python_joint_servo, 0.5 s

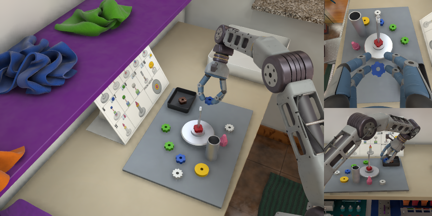R joints 63 53 59 24 98 -52, 663 -497 973, 15 59 -79, 97 -24 0, 28, tips 18 -23 147, 18 22 147, -18 25 148, -18 -25 148. Torso joints 369. Base. Camera 669 422 1821, 14 -69 -71, -98 -19 -1
arm.servo_j([1.098, 0.917, 1.034, 0.415, 1.703, -0.908])
arm.gripper.move(0.028)
arm.move_thumb(0.018, -0.023, 0.147)
arm.move_index(0.018, 0.022, 0.147)
arm.move_middle(-0.018, 0.025, 0.148)
arm.move_ring(-0.018, -0.025, 0.148)
torso.move(0.369)
base.move(0.000, 0.000, 0.000)

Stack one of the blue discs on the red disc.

arm.servo_j([1.016, 0.710, 1.244, 0.454, 1.672, -0.839])
arm.gripper.move(0.029)
arm.move_middle(-0.018, 0.019, 0.146)
arm.move_ring(-0.018, -0.019, 0.145)
